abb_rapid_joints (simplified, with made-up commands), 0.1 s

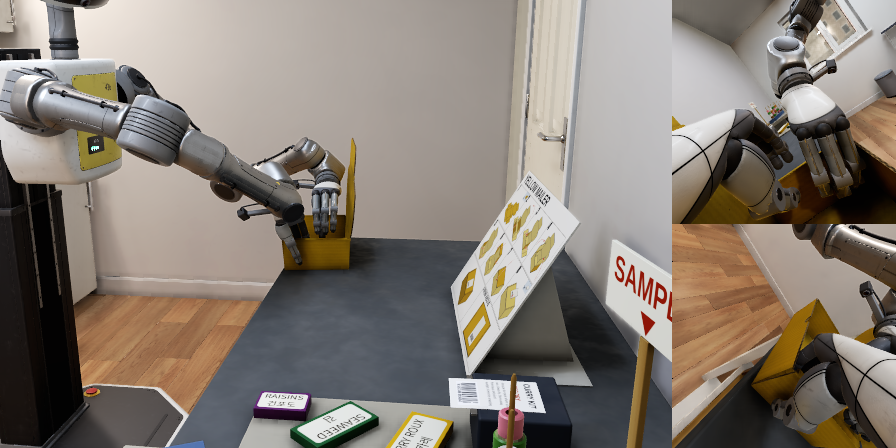R joints 76 47 -99 86 -61 25 105, 615 -47 790, 31 2 -95, -15 99 -3, 7, tips 17 41 132, 25 65 134, 6 65 133, -11 66 130. L joints 39 22 -24 90 87 -62 -48, 665 -15 849, 8 -54 -84, -11 83 -55, 32, tips 15 -26 134, 25 -74 135, 7 -75 135, -11 -76 132. Torso joints 671. Base. Camera 891 -1530 1275, -12 96 -26, 99 12 -1
T_ROB_R: MoveAbsJ [75.6,46.9,-98.7,86.5,-60.7,24.7,105.4], v10, fine, tool0;
T_ROB_R: g_MoveTo 7.4;
T_ROB_R: Set_thumb [17.2,41.5,132.2];
T_ROB_R: Set_index [25.3,64.9,134.3];
T_ROB_R: Set_middle [6.3,65.4,133.1];
T_ROB_R: Set_ring [-11.2,65.9,130.4];
T_ROB_L: MoveAbsJ [38.5,21.5,-24.0,90.0,87.0,-61.8,-47.8], v10, fine, tool0;
T_ROB_L: g_MoveTo 32.0;
T_ROB_L: Set_thumb [14.6,-26.4,133.9];
T_ROB_L: Set_index [25.0,-74.4,135.5];
T_ROB_L: Set_middle [6.6,-74.9,135.5];
T_ROB_L: Set_ring [-11.3,-75.8,131.5];
Set_torso [671.0];
Set_base [0.0,0.0,0.0];

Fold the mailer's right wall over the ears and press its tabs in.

T_ROB_R: MoveAbsJ [75.3,46.9,-98.3,86.2,-60.6,25.1,104.2], v20, fine, tool0;
T_ROB_R: g_MoveTo 6.5;
T_ROB_R: Set_thumb [16.7,39.0,132.7];
T_ROB_R: Set_index [25.2,65.5,134.4];
T_ROB_R: Set_middle [5.8,66.8,134.2];
T_ROB_R: Set_ring [-11.2,66.0,130.5];
T_ROB_L: g_MoveTo 32.3;
T_ROB_L: Set_thumb [14.9,-26.1,134.0];
T_ROB_L: Set_index [25.1,-74.6,135.5];
T_ROB_L: Set_middle [6.6,-75.0,135.2];
T_ROB_L: Set_ring [-11.4,-75.7,131.5];
